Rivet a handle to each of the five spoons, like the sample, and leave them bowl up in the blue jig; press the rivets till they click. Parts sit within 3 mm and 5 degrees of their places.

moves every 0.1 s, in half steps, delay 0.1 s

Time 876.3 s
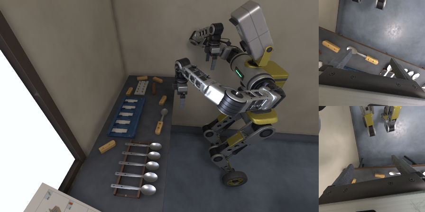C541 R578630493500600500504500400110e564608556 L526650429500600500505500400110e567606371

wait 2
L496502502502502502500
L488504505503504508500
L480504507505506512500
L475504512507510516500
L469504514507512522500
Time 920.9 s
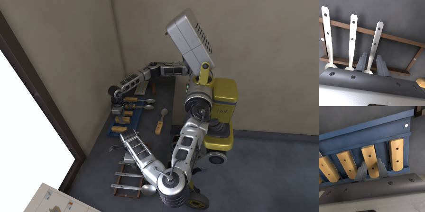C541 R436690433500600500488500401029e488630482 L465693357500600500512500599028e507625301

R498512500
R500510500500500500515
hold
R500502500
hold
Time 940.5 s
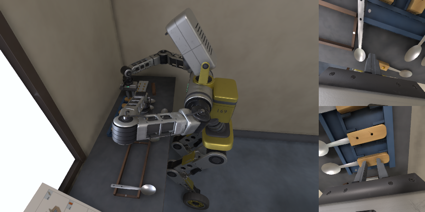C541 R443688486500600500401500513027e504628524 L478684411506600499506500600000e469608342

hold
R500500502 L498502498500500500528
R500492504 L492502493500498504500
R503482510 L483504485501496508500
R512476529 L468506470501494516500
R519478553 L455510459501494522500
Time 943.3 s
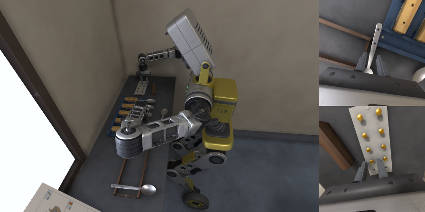C541 R464692539500600500401500513028e535629547 L465690400485599500500500600028e473612332

hold
hold
R500500500500500500473
hold
hold
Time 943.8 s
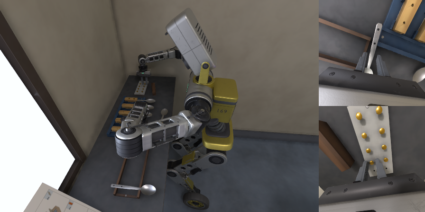C541 R464693540500600500401500513011e535630547 L465690400485599500500500600028e473612332

hold
R500492500
R500476500
R497460492e500478502
R495450478
R489452457
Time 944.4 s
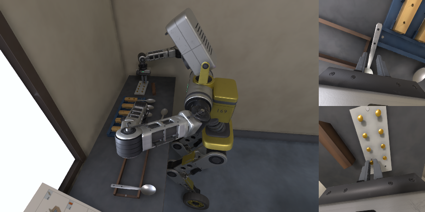C541 R464689539500600500401500513011e535628547 L465690400485599500500500600028e473612332

R484464431
R478478413
R476490403
R473496397
R473500395
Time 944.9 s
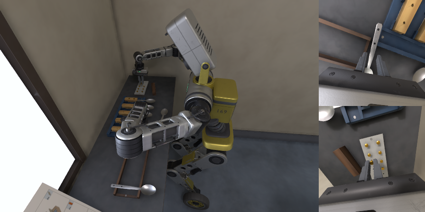C541 R459681521500600500401500513011e528625543 L465690400485599500500500600028e473612332

R473500395
R475502395
R475502395
R473500397
R474500403e446494443
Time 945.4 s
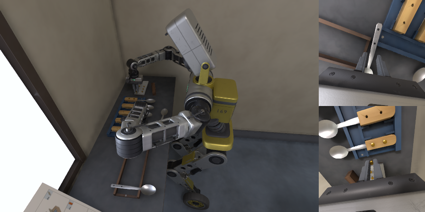C541 R452681492500600500401500513011e512625532 L465690400485599500500500600028e473612332

R478502411
R483506429
R489510455 L500500500
R492508476
hold
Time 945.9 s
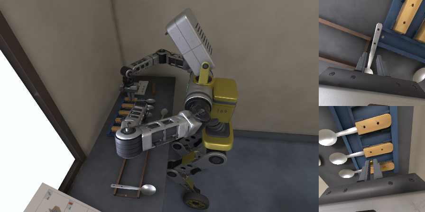C541 R447682472500600500401500513011e501625519 L465690400486599500500500600028e473612332

hold
hold
hold
hold
R499504492 L500504500506500500500
R499508484 L500508500510500499500
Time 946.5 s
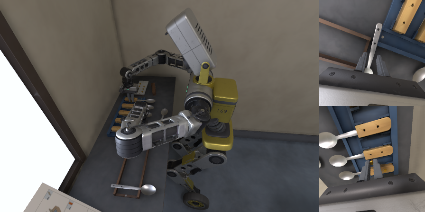C541 R446682471500600500401500513011e500625519 L465690400485599500500500600028e473612332

R499512482 L500514500510502497500
R499514488 L500516500510502497500
R500518494 L500516500
R500518498 L500512500
R500518500
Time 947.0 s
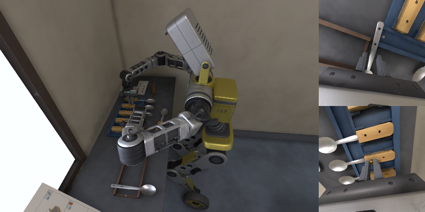C541 R446686467500600500401500513011e499627517 L465694400487599508501492600028e475615327

R500516500
R500510500 L500500500
hold
hold
R500500500500500500517 L500500500500500500472
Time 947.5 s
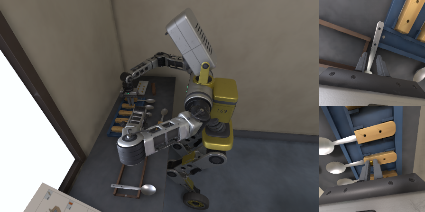C541 R446689468500600500401500513011e499628516 L465694400487599508500492600028e475615328

hold
hold
hold
R500494502 L500494500
R500484506 L500480500e504484500
R501476522 L501464508
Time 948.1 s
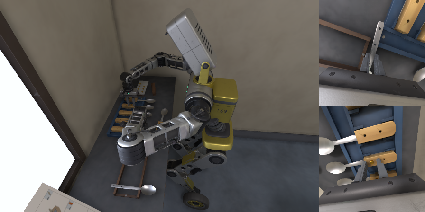C541 R446688468500600500401500513028e499628517 L465694400487599508500492600013e475615328

R505474550 L505454522498504496500
R509480576 L509456544495506490500
R510490592 L512468567493508486500
R510496602 L517484583493510484500
R511498606 L520500589493512482500
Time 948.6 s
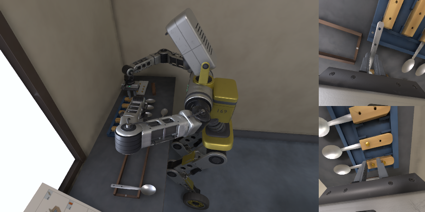C541 R448683482500600500401500513028e506626526 L467684409493600505504495600013e471609336

R511500606 L517514581493510484500e468502598
R511502606 L512528565495508486500
R513500605 L509534542497506492500
R511500606 L503534520
R511500604 L500524506500500500500
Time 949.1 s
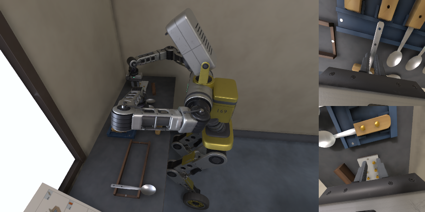C541 R451683511500600500401500513028e518626537 L471688427506600499512500599013e463611359

R510504602 L500512500
R510510594e523498517
R509518584
R506524562
R504530534 L500500500
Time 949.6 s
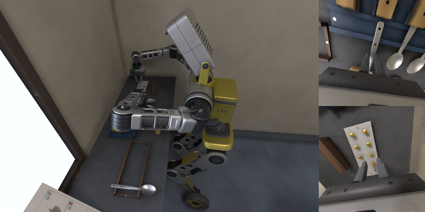C541 R454685536500600500401500513028e526627542 L471691428506600499512500599013e463613360

R501522512
R500510504
hold
hold
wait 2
L494500500
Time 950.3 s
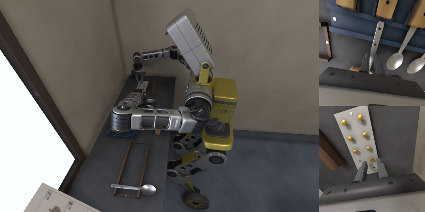C541 R454690541500600500401500513028e526628542 L471691428506600499512500599013e463613360

L490500503500498498500
L486500503
R500502500 L484500503
R500508498 L478500503500500502500
R500514498 L470500504
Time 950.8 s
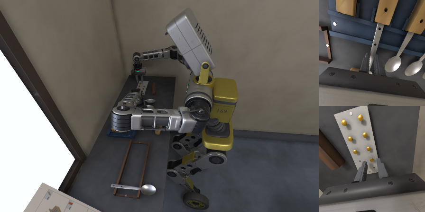C541 R454690541500600500401500513028e526628542 L468692429507600499511500599013e463613361

R500518500 L466502504500500502500
R500518500 L464502504
R500512500 L464500504500500502500
R500504500500500500473 L464500504500500502500
L466502504500500504500
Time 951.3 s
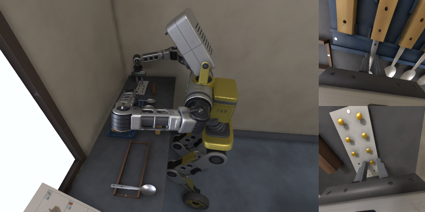C541 R454693541500600500401500513025e526630542 L459692430505600499511500599013e462614362

L468502504
L474504504500500506500
L478504501502500506500
L484502501
L486502501500500502515
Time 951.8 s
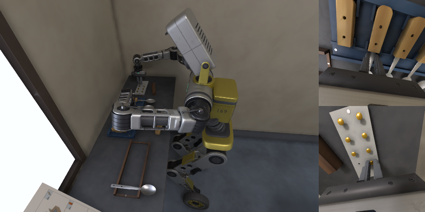C541 R454693541500600500401500513011e526630542 L452693430501600500511500599013e462615363

L492502501
hold
L500500500
R500496500 L500496500
R500484500 L500484500
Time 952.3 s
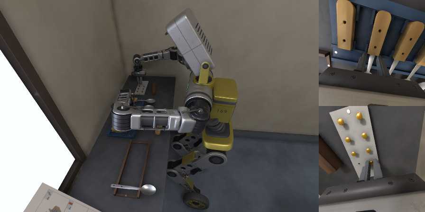C541 R454693541500600500401500513011e526630542 L450693431500600500511500599028e462616363

R500468498 L502472494
R497454486 L504462476
R492450468 L505460454
R486458441 L508468429
R481470421 L510482411
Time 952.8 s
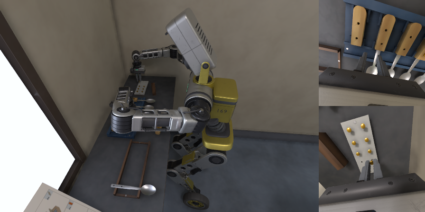C541 R453683536500600500401500513011e525627542 L451684424500600500511500599028e464612357

R478484407 L512492401e532490410
R476494399 L511498397
R475498395 L511500397
R475500395 L511502395
R475500395e451492455 L513500395
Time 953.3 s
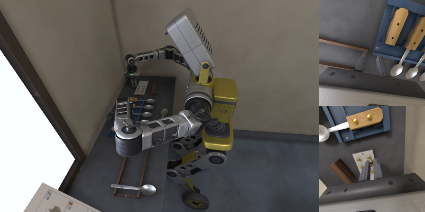C541 R447680510500600500401500513011e516625536 L454683397500600501511499599028e473611332

R475500395 L511500395
R475500397 L511500395e575520421
R476502399 L511500395
R476504407 L511500395
R481504417 L511502395
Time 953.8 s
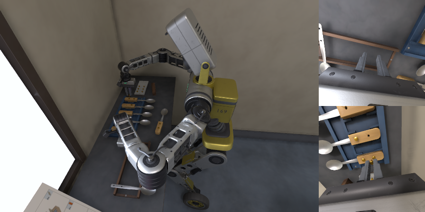C541 R440681483500600500401500513011e503624522 L457683369500600501511499599028e492617310

R486506441 L511500397498502500500
R492508466 L511500397
R495508486 L512502399
L512508403
R500500500 L509516415
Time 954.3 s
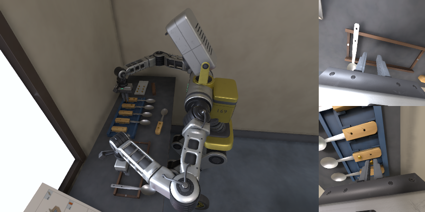C541 R437682472500600500401500513011e497625513 L460683341500600500512500599028e515628298

L508524429
L503528456e524518498
L501528480500500500500
L500518496
hold
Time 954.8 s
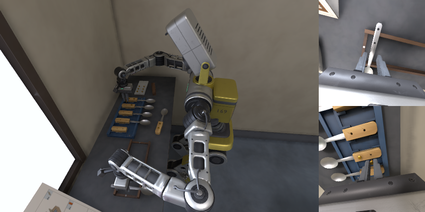C541 R437682472500600500401500513011e497625513 L461690329500600500512500599028e525633296

L500500500
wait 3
R499504492 L500508500
R499508484 L502516500
R499512482 L502520500
R497514486 L500518500
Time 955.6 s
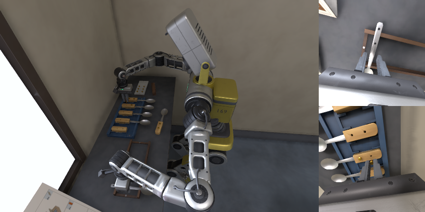C541 R437683470500600500401500513011e496626512 L461692328500600500512500599028e526633296

R498518494
R500520498 L500504500500500500472
R500518500
R500516500500500500517
R500510500
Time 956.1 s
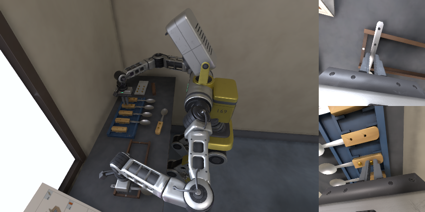C541 R437688469500600500401500513011e496628510 L461694328500600500512500599013e525633296

hold
hold
hold
R502492500
R504484500
R516484499
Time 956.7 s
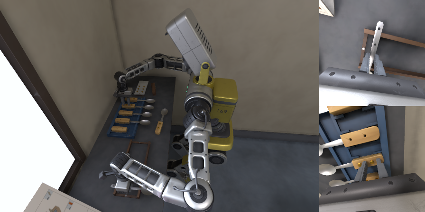C541 R437688469500600500401500513028e496628510 L461694328500600500512500599013e525633296

R526492498 L500498502
R522506499 L500486502
R512516497 L500470506
R504524500 L502462526
R502526500 L503460550500500498500
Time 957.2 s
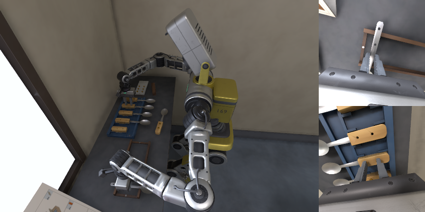C541 R441688468500600500401500513028e497628514 L462690330500600500512500599013e526633296

R502534500 L505470574
R502538500 L506484590
R502526500 L506494602500500496500
R502510502 L507498606
R504492506 L507500608e414458538
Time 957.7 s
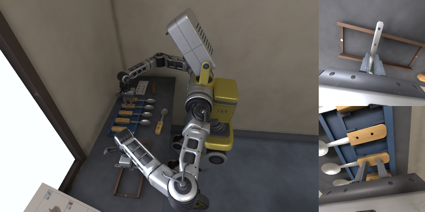C541 R441688468500600500401500513028e497628513 L464685352502600499512500599013e513627298

R507478516 L509498608500500498500e409452548
R515470541 L511496606500500498500e409454556
R522478569 L511498606502500496500e412460566
R528488588 L509500608e415466576
R532496598 L509502608e419470585
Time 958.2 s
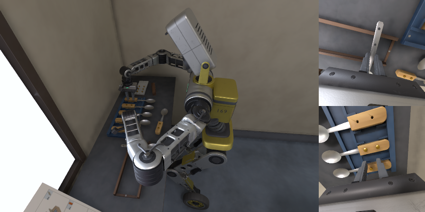C541 R445683479500600500401500513028e502626520 L466684380504600499512500599013e490615312

R535498602 L509502604500500498500
R535498604 L508506598
R535500604 L506516588502500498500
R535500604 L505524574
R535502602 L503528546
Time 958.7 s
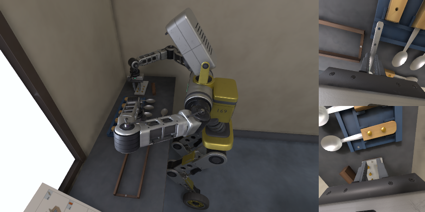C541 R455683506500600500401500513028e518625537 L468687406506600499512500599013e471611336

R534506598 L501526520
R530514586 L500518504
R525522573
R517528547
R508528524
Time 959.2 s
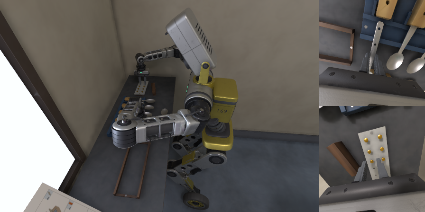C541 R463686529500600500401500513028e532627545 L469692410506600500512500599013e467613342

R503518508
hold
R500500500
hold
L500500500500500498500
hold
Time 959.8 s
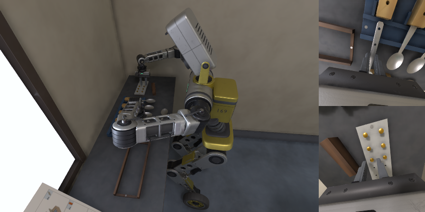C541 R463690531500600500401500513028e533628546 L469691410506600500512500599013e467613342

hold
R500508498 L494500500
R500514498 L490500503500502500500
R500518500 L486500503
R500518500 L484500501
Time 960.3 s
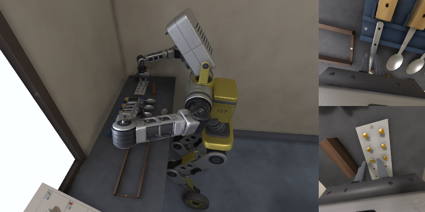C541 R463691530500600500401500513028e533629546 L468692410507600500512500599013e467614342

R500512500 L476500502500500502500e499496508
R500504500500498500473 L470502504500500504500e499494508
L466502504
L464500504
L464500504500500502500
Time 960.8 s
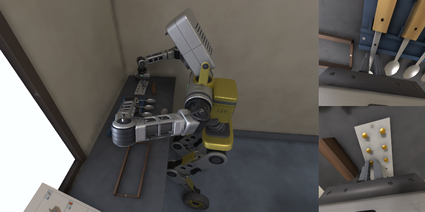C541 R463693531500600500401500512010e533630546 L461692411505600500513500599013e467613344

L464500504
L466502504500500504500
L470502504500500504500
L474504504500500506500
R500498500 L480504503500500506500
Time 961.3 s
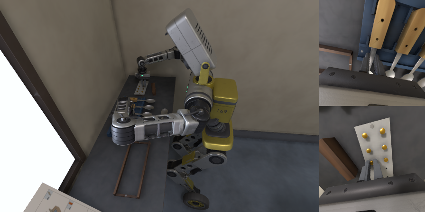C541 R463693530500600500401500512011e533630546 L452692412503600500513500599013e466614346

R500486500e504488502 L484502503
R498470498 L488502501500500502515
R497456486 L492502501
R494450470
R487456447
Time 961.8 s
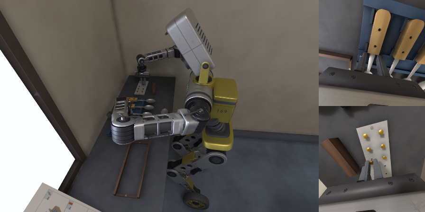C541 R463688529500600500401500512011e533627546 L448693413500600500513500599028e466615347

R481470425
R478484409
R478494401 L500496500
R478498399 L500484500
R476500399e443494460 L500466498500500500503e502494500
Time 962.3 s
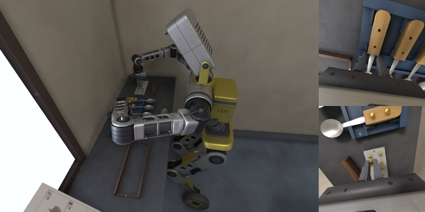C541 R458681509500600500401500512011e523625540 L448693413500600500513500599028e466614347

R475500397e443492454 L501444492e511472485
R475500397 L503432480500500500509
R475500397 L505438454
R475500397 L509454425500500498512
R476500399 L512472405
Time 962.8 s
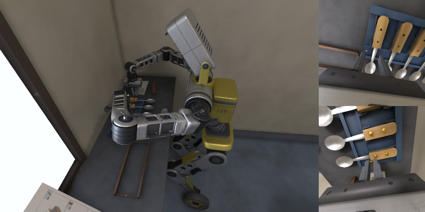C541 R452681485500600500401500512011e507624527 L448680410499600500513500599038e469608341

R478500401 L513484395500500500512
R480502409 L513490391
R483506419 L513490391500500500512e571516417
R486508445 L513492391
R492508468 L513492391498500500511
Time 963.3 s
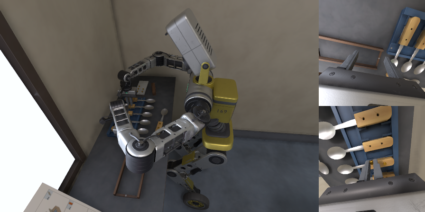C541 R446681457501600500401501512011e495625509 L452674381500600501513500599074e485611317

R495506486 L513492393
L512492401498500498504
L509494423
L505496450
L502498476
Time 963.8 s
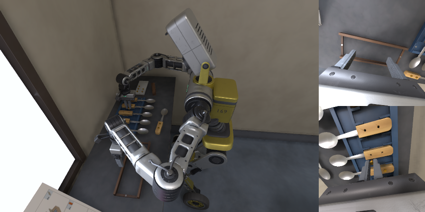C541 R444682453500600500401500512011e493625506 L455672354500600500513500599089e504621302

hold
hold
L500500500
hold
hold
hold
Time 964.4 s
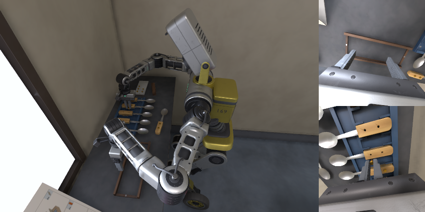C541 R444682453500600500401500512011e493625506 L456672351500600500513500599089e507622301

R499502492
R499506484
R499512482
R497516488
R500518494
R500520498
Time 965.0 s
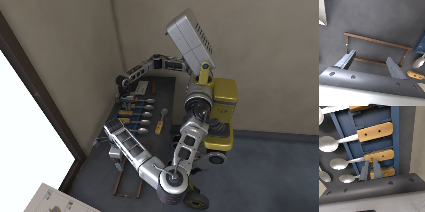C541 R444684450500600500401500512011e492626503 L456672351500600500513500599089e507622301

R500518500
R500516500498500500517
R500510500
R500504500
hold
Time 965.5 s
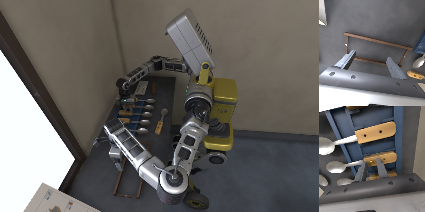C541 R444689450500600499401500512028e492629503 L455672351500600500513500599089e507622301

R500498500
R500488504
R501478510
R504476534
R508478560
R507484584
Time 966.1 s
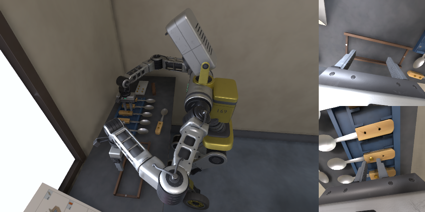C541 R444685453500600499401500512028e493627506 L455672351500600500513500599089e507622301

R510492594
R510498600
R511500604
R511500604
R513500603502502500500
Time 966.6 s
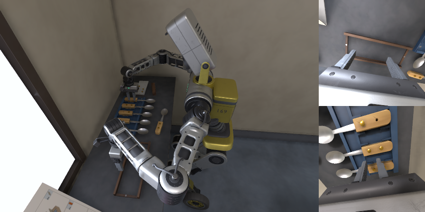C541 R447683477500600499401500512028e503626523 L455672351500600500513500599089e507622301

R513500603
R511500606
R511500606500500500500e547496539
R511500604e542494533
R510502600e538494528
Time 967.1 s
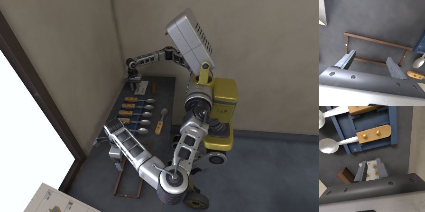C541 R450683505500600500401500512028e516626536 L455672351500600500513500599089e507622301

R510506594e529502522
R509514586
R509524572
R503528546
R501526520
